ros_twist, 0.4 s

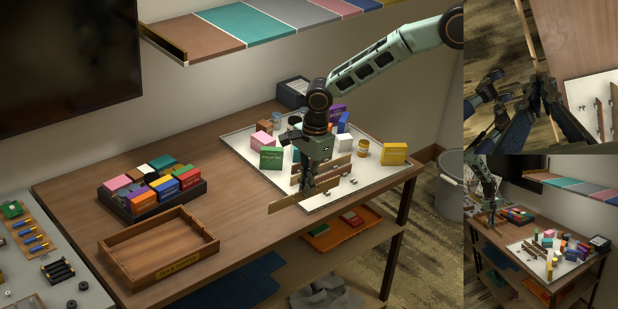R 500 280 160, 1 3 -100, 100 -2 1, 3. Base. Camera -433 1237 1163, 66 -50 -56, -59 -81 3

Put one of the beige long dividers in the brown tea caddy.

twist: {linear: {x: -0.073, y: 0.214, z: 0.077}, angular: {x: -0.02, y: 0.01, z: 0.02}}
gripper: {position: 0.000}
cmd_vel: {linear: {x: 0.000, y: 0.000}, angular: {z: 0.000}}
